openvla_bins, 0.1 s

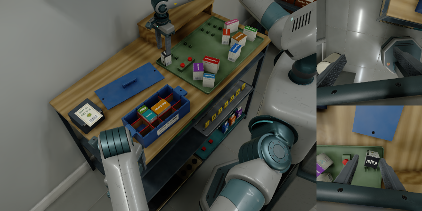R 29 -288 1439, 8 61 79, -63 -58 51, 57. L -77 244 851, 8 61 79, 39 -75 54, 128. Base. Camera 1087, -8 -61 -79

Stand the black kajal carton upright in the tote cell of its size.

129 129 133 127 129 129 114 128 128 128 128 128 128 255 128 128 128
